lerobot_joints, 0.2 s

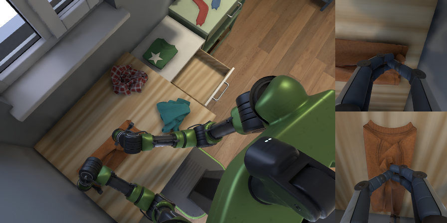R joints -46 9 104 -28 -78 -143, 466 95 836, 8 0 -100, -99 -11 -8, 0, tips 0 -3 141, 12 6 144, -12 6 144. L joints 7 0 112 -40 -101 -111, 449 341 809, 0 0 -100, 3 100 0, 0, tips 0 0 140, 12 -3 144, -12 -2 144. Torso joints 574. Base. Camera 210 106 1918, 15 -24 -96, -79 -61 3
{"right_j1.pos": -46.1, "right_j2.pos": 9.0, "right_j3.pos": 104.5, "right_j4.pos": -27.8, "right_j5.pos": -77.6, "right_j6.pos": -143.2, "right_grip.pos": 0, "right_thumb_x.pos": 0.0, "right_thumb_y.pos": -3.4, "right_thumb_z.pos": 140.6, "right_index_x.pos": 11.5, "right_index_y.pos": 5.7, "right_index_z.pos": 144.2, "right_middle_x.pos": -11.5, "right_middle_y.pos": 6.3, "right_middle_z.pos": 144.5, "left_j1.pos": 7.5, "left_j2.pos": -0.2, "left_j3.pos": 112.1, "left_j4.pos": -40.3, "left_j5.pos": -100.7, "left_j6.pos": -111.2, "left_grip.pos": 0, "left_thumb_x.pos": 0.0, "left_thumb_y.pos": 0.2, "left_thumb_z.pos": 140.2, "left_index_x.pos": 11.5, "left_index_y.pos": -2.5, "left_index_z.pos": 143.6, "left_middle_x.pos": -11.5, "left_middle_y.pos": -2.1, "left_middle_z.pos": 144.1, "t1.pos": 574.2, "forward.pos": 0.0, "left.pos": 0.0, "turn_left.pos": 0.0}

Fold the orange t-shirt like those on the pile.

{"right_j1.pos": -44.4, "right_j2.pos": 8.9, "right_j3.pos": 101.5, "right_j4.pos": -25.6, "right_j5.pos": -72.7, "right_j6.pos": -145.8, "right_grip.pos": 0, "right_thumb_x.pos": 0.0, "right_thumb_y.pos": 11.2, "right_thumb_z.pos": 132.5, "right_index_x.pos": 11.5, "right_index_y.pos": -7.5, "right_index_z.pos": 137.8, "right_middle_x.pos": -11.5, "right_middle_y.pos": -8.4, "right_middle_z.pos": 137.3, "left_j1.pos": 7.4, "left_j2.pos": 0.5, "left_j3.pos": 109.6, "left_j4.pos": -40.1, "left_j5.pos": -99.3, "left_j6.pos": -110.0, "left_grip.pos": 0, "left_thumb_x.pos": 0.0, "left_thumb_y.pos": -13.5, "left_thumb_z.pos": 132.1, "left_index_x.pos": 11.5, "left_index_y.pos": 9.6, "left_index_z.pos": 137.2, "left_middle_x.pos": -11.5, "left_middle_y.pos": 11.5, "left_middle_z.pos": 136.6, "t1.pos": 574.2, "forward.pos": -0.1, "left.pos": 0.0, "turn_left.pos": 0.0}
